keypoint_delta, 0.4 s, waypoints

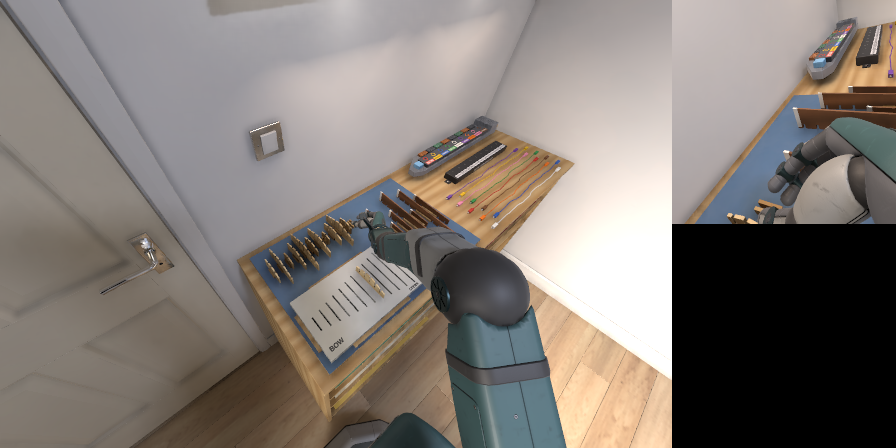R 73 652 588, -64 57 51, 68 12 72, 14, tips 15 32 124, 21 62 125, 4 61 125. Base. Head 52 49. Camera 1562, 0 75 66, 100 0 0

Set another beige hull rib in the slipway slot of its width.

R477539522494499491499501499i500500500m500500500 B500500501
